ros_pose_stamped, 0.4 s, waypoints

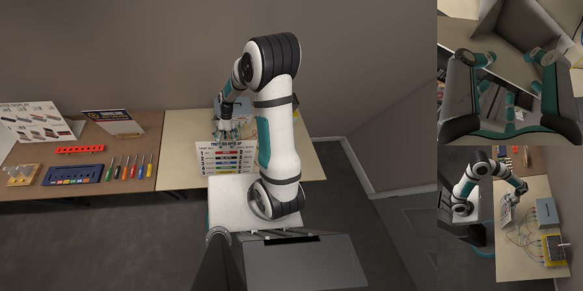R 407 115 1044, -50 3 -87, -32 -93 16, 88, tips 0 -51 147, 48 -16 147, 31 43 146, -30 41 146, -49 -16 147. Base. Camera 6 184 1792, 45 -3 -89, -7 -100 0
pose: {position: {x: 0.4067, y: 0.1146, z: 1.0443}, orientation: {x: 0.950, y: -0.179, z: -0.255, w: 0.034}}
gripper: {position: 0.0882}
thumb: {thumb_x: 0.0000, thumb_y: -0.0514, thumb_z: 0.1468}
index: {index_x: 0.0484, index_y: -0.0158, index_z: 0.1469}
middle: {middle_x: 0.0314, middle_y: 0.0435, middle_z: 0.1464}
ring: {ring_x: -0.0302, ring_y: 0.0414, ring_z: 0.1464}
little: {little_x: -0.0488, little_y: -0.0161, little_z: 0.1466}
base: {forward: 0.0000, left: 0.0000, turn_left: 0.000}

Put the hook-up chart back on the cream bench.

pose: {position: {x: 0.4173, y: 0.1130, z: 1.0933}, orientation: {x: 0.953, y: -0.180, z: -0.241, w: 0.032}}
gripper: {position: 0.0875}
thumb: {thumb_x: 0.0000, thumb_y: -0.0512, thumb_z: 0.1469}
index: {index_x: 0.0483, index_y: -0.0159, index_z: 0.1467}
middle: {middle_x: 0.0306, middle_y: 0.0420, middle_z: 0.1464}
ring: {ring_x: -0.0302, ring_y: 0.0421, ring_z: 0.1458}
little: {little_x: -0.0490, little_y: -0.0163, little_z: 0.1465}
base: {forward: 0.0002, left: 0.0000, turn_left: 0.000}
